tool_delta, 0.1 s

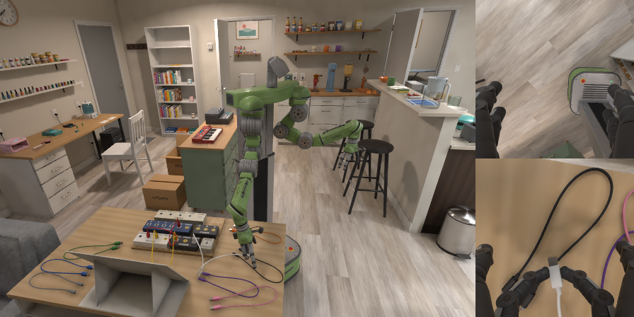R 30 939 926, 23 97 -10, -7 -9 -99, 126, tips 18 -83 142, 18 82 143, -18 13 146, -18 -13 145. L 697 785 1530, 0 100 0, -79 0 -62, 126, tips 18 74 147, 18 -74 147, -18 -74 147, -18 74 147. Base. Camera 1775, -2 43 90, 100 4 0

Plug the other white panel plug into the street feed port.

R519496515494517527500t500500500i500500500m500475487r500525487 L500500500 B500500500
